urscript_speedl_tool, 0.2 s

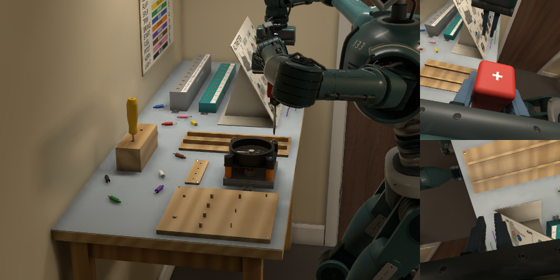R 190 594 2004, 0 100 1, -98 0 18, 16. L 174 542 1778, 15 50 86, 99 0 -17, 42. Base. Camera 809, 0 38 92, 100 1 0

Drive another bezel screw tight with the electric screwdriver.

speedl(in_tool([0.000, 0.000, 0.000, 0.00, 0.00, 0.00]), a=5) # right
rq_move(218) # right
speedl(in_tool([-0.026, 0.000, 0.039, 0.00, 0.00, 0.00]), a=5) # left
rq_move(190) # left
set_base([0.000, 0.000, 0.00])
